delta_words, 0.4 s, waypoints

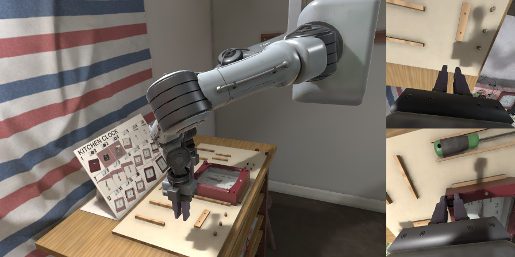R -55 617 993, 1 100 0, 44 0 90, 19. L -70 582 738, 0 100 0, 90 0 -43, 18. Base. Camera 697, -2 37 93, 100 6 0

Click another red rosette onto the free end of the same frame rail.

R left 1 tipaway 0 open 13 L right 0 B499500500
